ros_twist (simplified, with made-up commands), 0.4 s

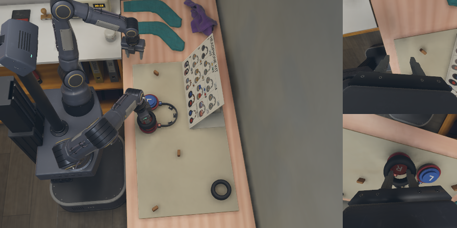R 396 -4 99, 17 0 -99, -32 95 -5, 35. L 360 332 143, 0 0 -100, 97 -26 0, 58. Base. Camera 441 -787 1706, 4 44 -90, 100 -8 1

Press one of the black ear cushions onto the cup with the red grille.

right_twist: {linear: {x: 0.000, y: -0.004, z: -0.043}, angular: {x: -0.01, y: 0.05, z: 0.00}}
right_gripper: {position: 0.038}
left_twist: {linear: {x: 0.000, y: 0.000, z: 0.000}, angular: {x: 0.00, y: 0.00, z: 0.00}}
left_gripper: {position: 0.058}
cmd_vel: {linear: {x: 0.000, y: 0.000}, angular: {z: 0.000}}
